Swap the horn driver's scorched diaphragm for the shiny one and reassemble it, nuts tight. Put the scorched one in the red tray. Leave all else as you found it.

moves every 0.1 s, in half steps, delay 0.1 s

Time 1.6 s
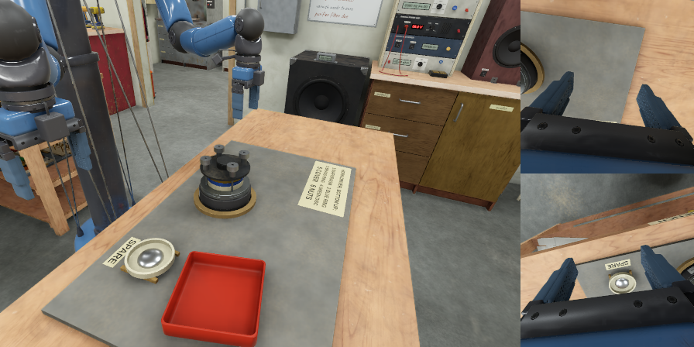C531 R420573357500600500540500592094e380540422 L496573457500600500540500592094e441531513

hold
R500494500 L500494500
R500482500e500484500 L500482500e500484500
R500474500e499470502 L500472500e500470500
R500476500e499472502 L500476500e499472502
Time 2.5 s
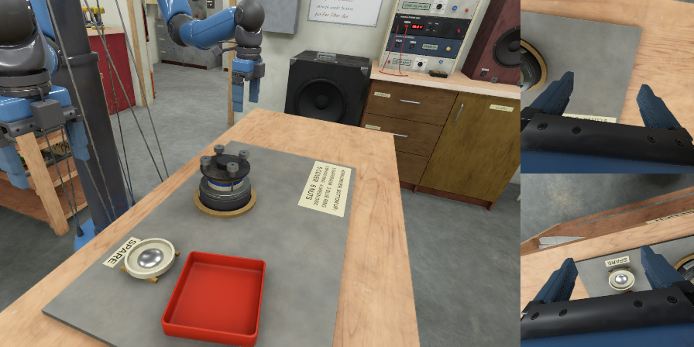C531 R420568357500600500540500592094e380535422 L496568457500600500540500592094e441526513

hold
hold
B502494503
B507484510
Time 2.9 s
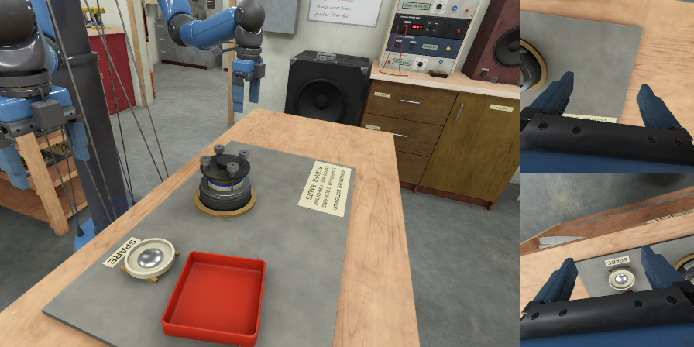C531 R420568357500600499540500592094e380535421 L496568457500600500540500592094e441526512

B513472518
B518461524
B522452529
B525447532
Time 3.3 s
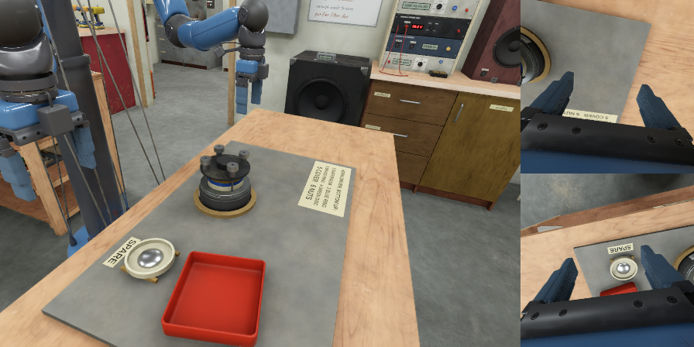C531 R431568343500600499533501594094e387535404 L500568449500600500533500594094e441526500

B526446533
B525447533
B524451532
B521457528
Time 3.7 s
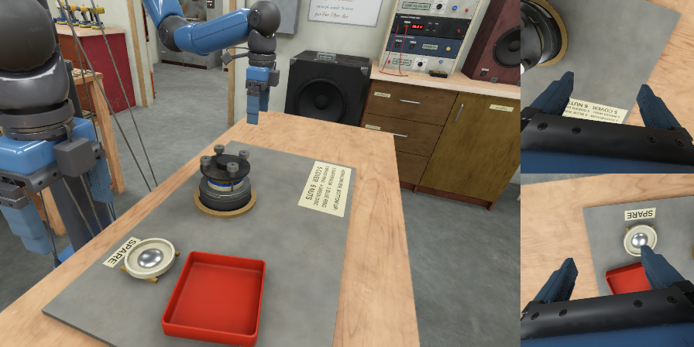C531 R449569323500600500523500597094e399535380 L507568436500600500523500597094e443526481

B516466522
B511476515
B506487508
hold
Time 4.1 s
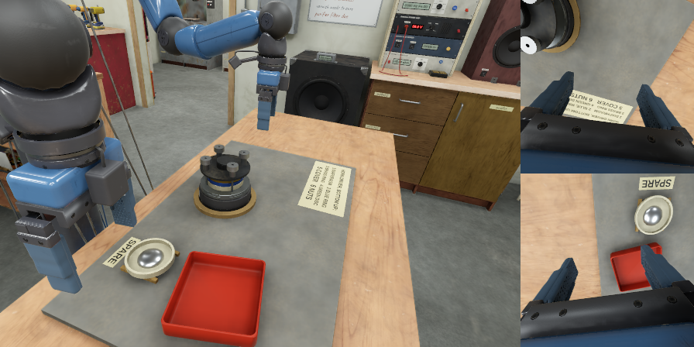C531 R459569314500600500518500598094e406535369 L511568429500600501518499598094e445526472

hold
hold
hold
hold
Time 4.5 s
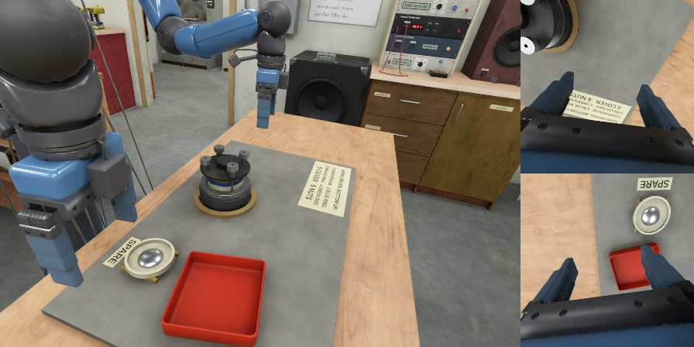C531 R458568317500600499518501598094e405535370 L510568432500600500518500598094e445526473

hold
hold
hold
hold
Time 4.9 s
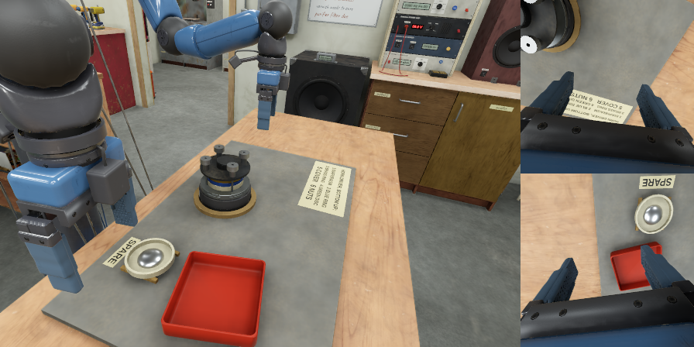C531 R459569315500600500519500598094e405535370 L511568430500600500519500598094e445526472

hold
L492500493500532500500
L486500480500564500500
L475500463500584500500
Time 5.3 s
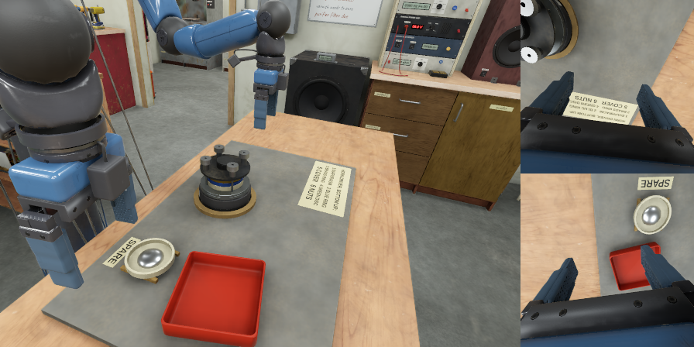C531 R459568316500600500518500598094e405535370 L509568429500600500542500591094e444526472

L464500450500594500500
L458502444500598500500
L457502443500600500500
L456500440500600500500
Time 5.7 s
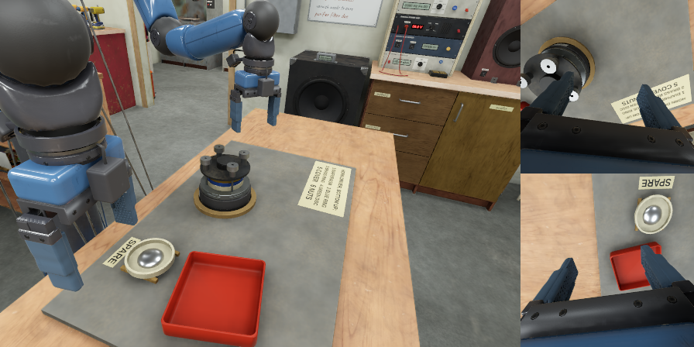C531 R459568315500600500519500598094e405535370 L501569417500600500592500538094e441526467

L456500440500600500500
L460500445500598500500
L467500453498596499500
L477500468499586502500
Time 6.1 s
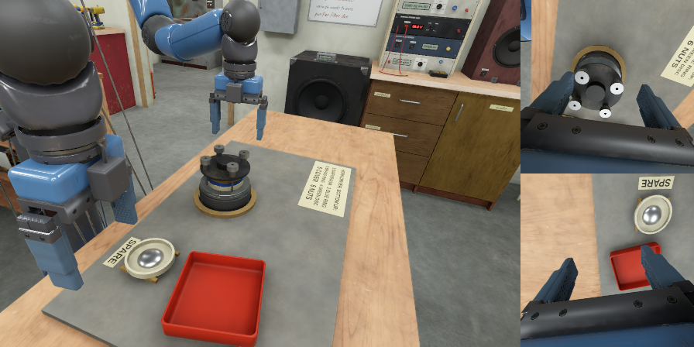C531 R459568315500600500518500598094e405535370 L492569404501600500593499464094e438525462

L485500482499568502500
L494500494500538500500
hold
hold
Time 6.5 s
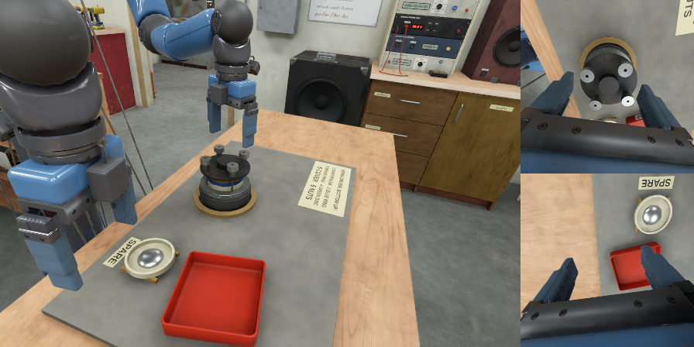C531 R459568316500600500518500598094e405535370 L490569402500600500576500436094e437525460

L500500500498500499500
hold
hold
L494502503502528501460
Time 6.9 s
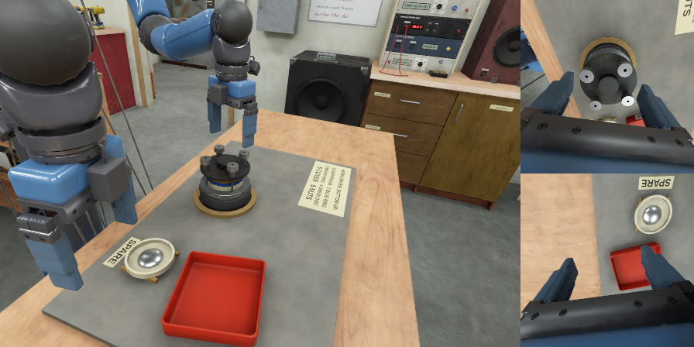C531 R459568315500600500519500598094e405535370 L490569402500600500576499435094e437525461

L489504507502560501460
L486506508500576500460
L485508510500582500500
L485508510500586500460
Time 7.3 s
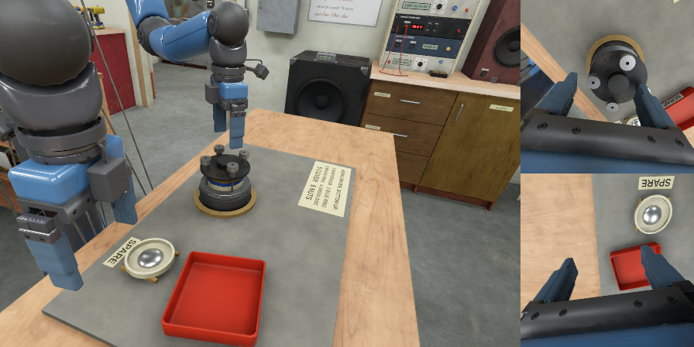C531 R459568316500600500518500598094e405535370 L487570404500600500524500403062e435527462

L483508509500588500466
L483508509500588500500
L485508510500586500500
L488508509500576500500
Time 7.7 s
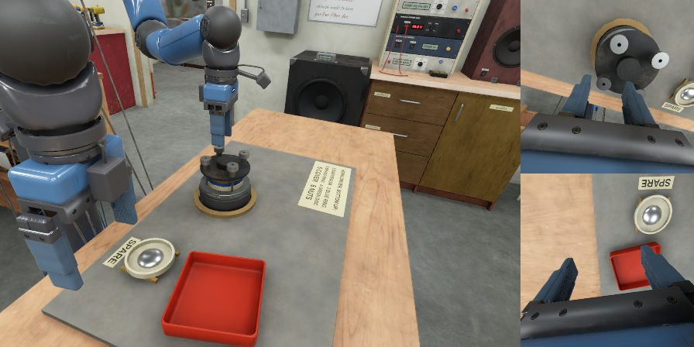C531 R459568315500600500519500598094e405535370 L484572406500600500466500406035e432529465

L490504506500562500500
L494502503500538500500
hold
hold
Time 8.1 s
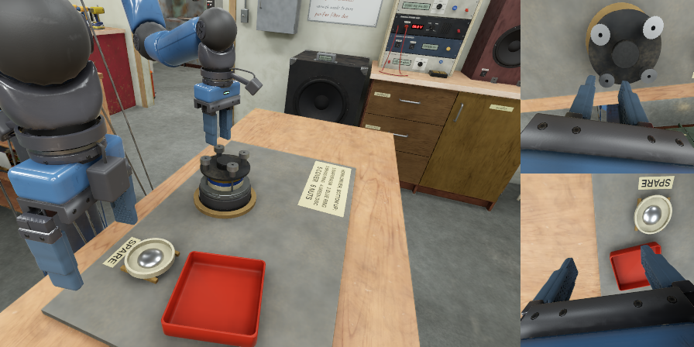C531 R459568316500600500519500598094e405535370 L482573407500600500439500421036e431530466

hold
hold
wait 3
L502512501
L503522502
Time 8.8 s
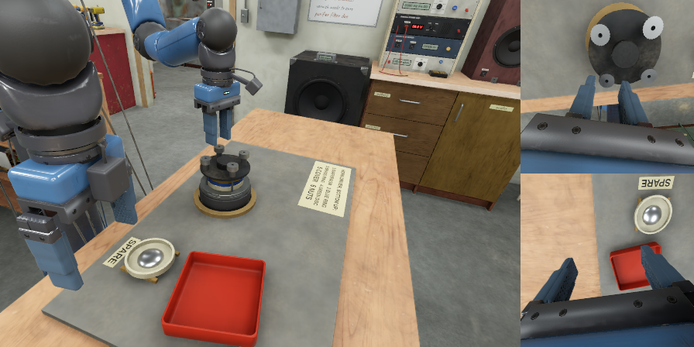C531 R459568316500600500519500598094e405535370 L483575407500600500439500421036e431530466

L501526503
L500522500500500500464
L499512502
L500502500
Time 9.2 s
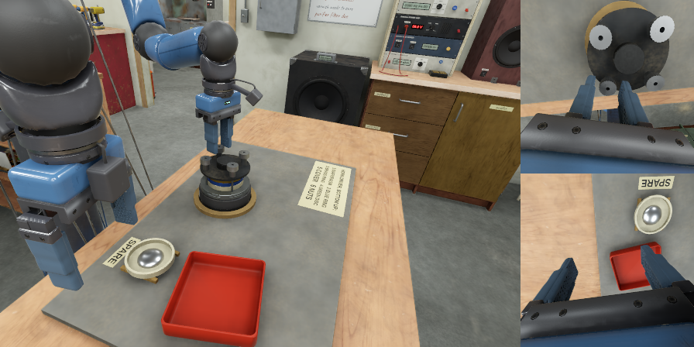C531 R459568316500600500519500598094e405535370 L483579407500600500439500421036e431530466

hold
hold
hold
L502500501500490500500
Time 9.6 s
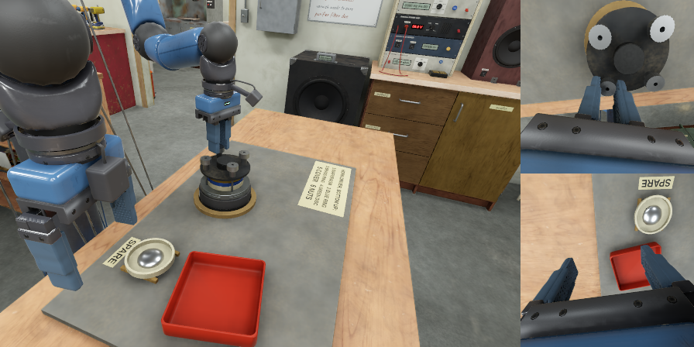C531 R459568315500600500519500598094e405535370 L483579407500600500439500421022e431530466

L502500501500450500500
L502500501500406500500
L502500501500386500500
L502498501500382500500
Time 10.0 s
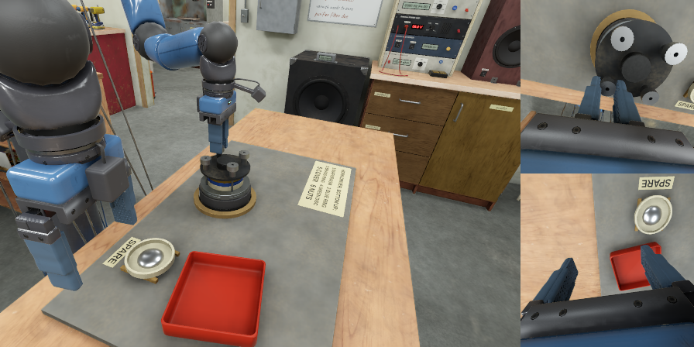C531 R459568315500600500519500598094e405535370 L483579407500600500494500400022e431530466

L502498501500382500500
L502498501500382500500
L501498503500384500500
L501498503500384500500
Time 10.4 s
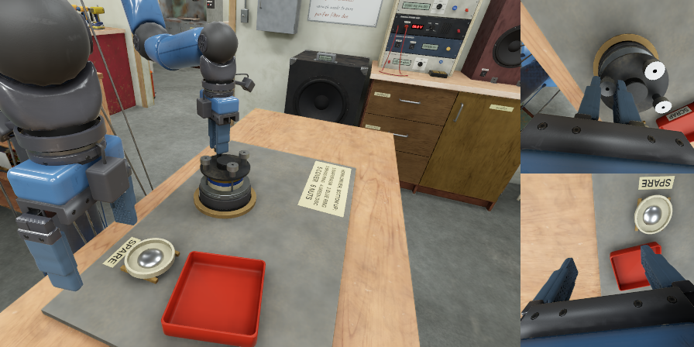C531 R459568315500600500519500598094e405535370 L483579407500600500574500433022e431530466

L501498503500382500500
L501498503500382500500
L501498503500382500500
L501498503500382500500
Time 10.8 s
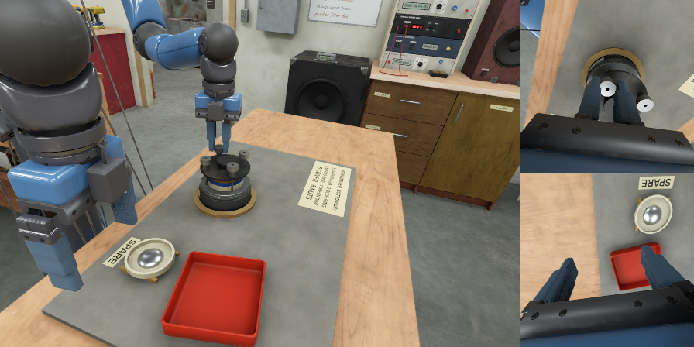C531 R459568315500600500519500598094e405535370 L483579406500600500599500516022e431530466

L500498504500382500500
L498498503500382500500
L498498503500382500500
L498498503500384500500
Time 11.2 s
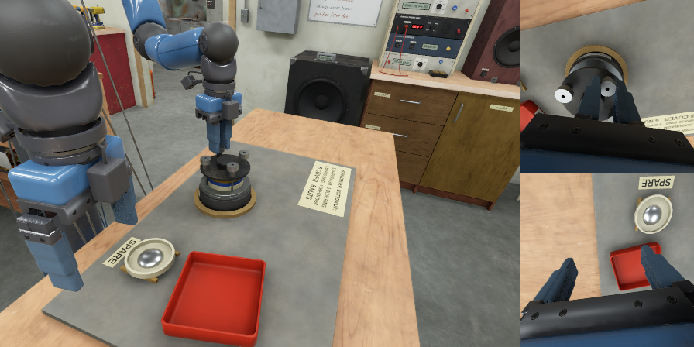C531 R459568315500600500518500598094e405535370 L483579407500600500548500588022e431530467

L498498503500382500500
L499498502502382501500
L499498502502382501500
L499498502500384500500
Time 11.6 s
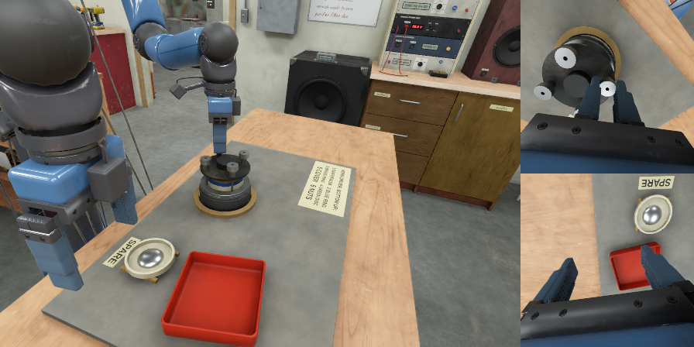C531 R459568316500600500518500598094e405535370 L483579407500600500461500592022e431530466

L499498502499384502500
L497498501499384502500
L497498501500384500500
L500498500500384500500
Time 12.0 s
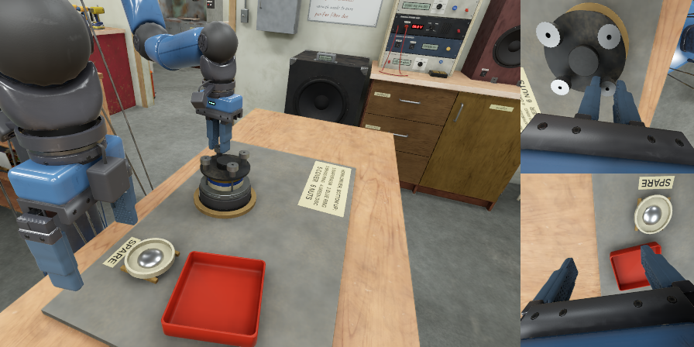C531 R459568315500600500518500598094e405535370 L483579407500600500404500528022e431530467

L500498500499384502500
L500498500500392500510
L500498500500432500508
hold
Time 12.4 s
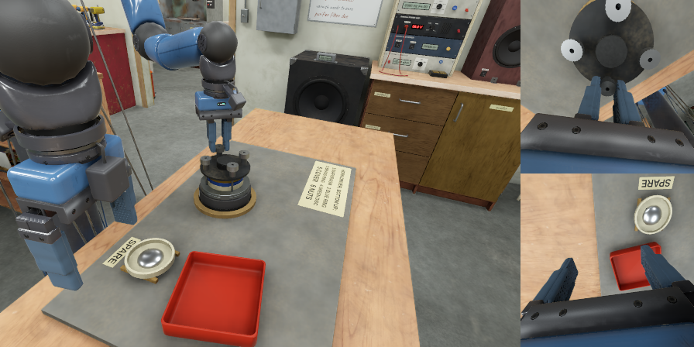C531 R459568315500600500518500598094e405535370 L483579407500600500410500456023e431530467

hold
hold
hold
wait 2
L500500500500548500500
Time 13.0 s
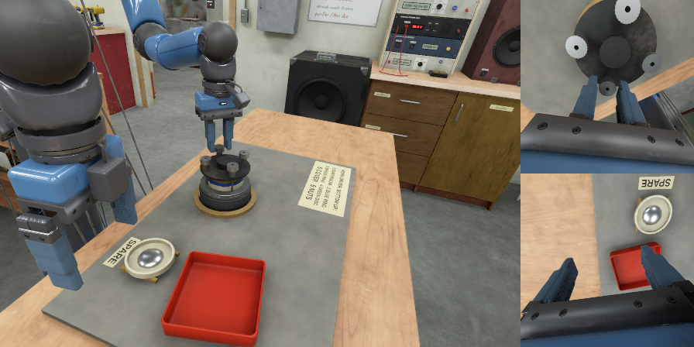C531 R459568316500600500518500598094e405535370 L483578407500600500411500455030e431530466

L500500500499598502500
L500500500499614502500
L499500502500616500500
L499500502500618500500
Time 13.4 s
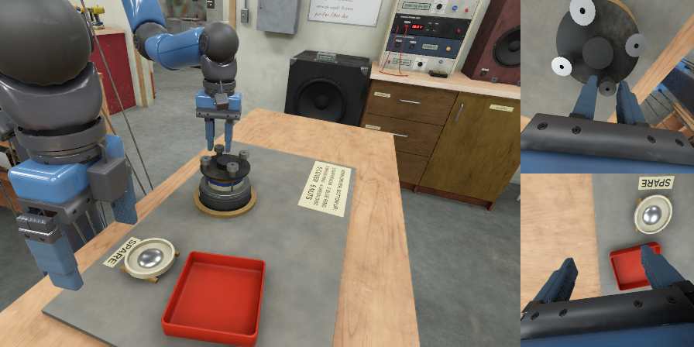C531 R459568316500600500519500598094e405535370 L483578407499600500403499524030e431530466

L498500499498618499500
L500500500498616499500
L500500500500616500500
L500498500500616500500
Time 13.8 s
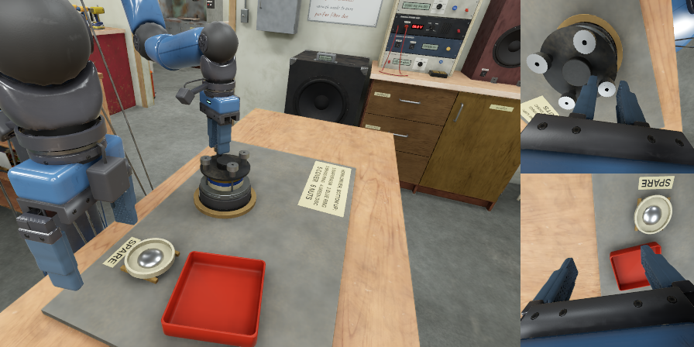C531 R459568316500600500518500598094e405535370 L483579407500600500458500591030e431530467

L500498500500616500500
L500500500500616500500
L500500500500616500500
L499500502498616499500
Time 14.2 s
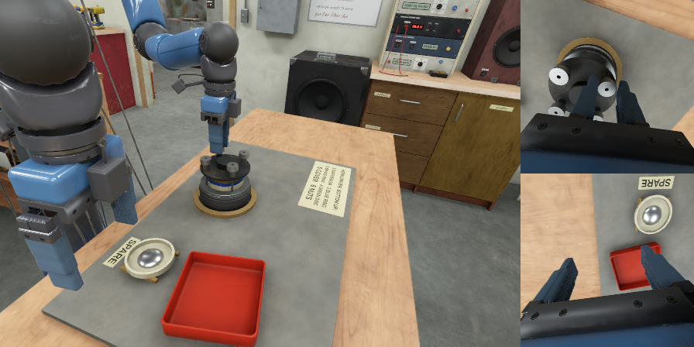C531 R459568316500600500519500598094e405535370 L483579407499600500555500584030e431530466

L499500502498616499500
L500500500500616500500
L500498500500616500500
L500498500500616500500
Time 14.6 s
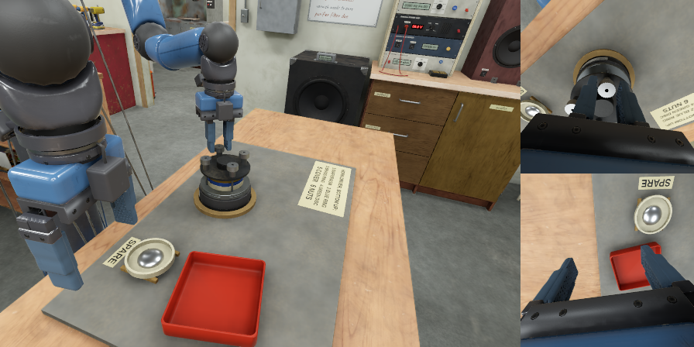C531 R459568316500600500519500598094e405535370 L483579407499600500598501521030e431530466

L500500500501616498500
L498500499498616499500
L498500499498616499500
L500500500500616500500
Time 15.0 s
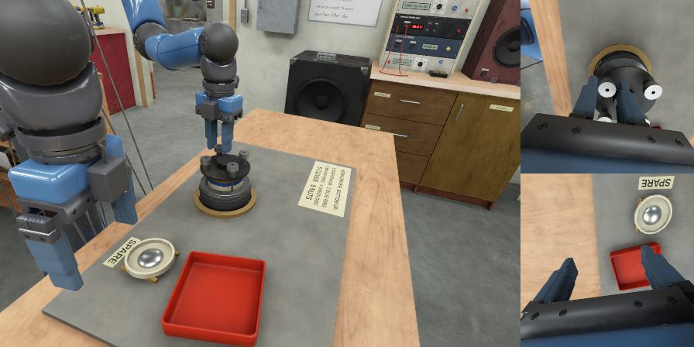C531 R459568315500600500518500598094e405535370 L483579407499600500577500437030e431530467

L499500502500618500500
L500498500498618499500
L500500500498616499500
L500500500500616500500
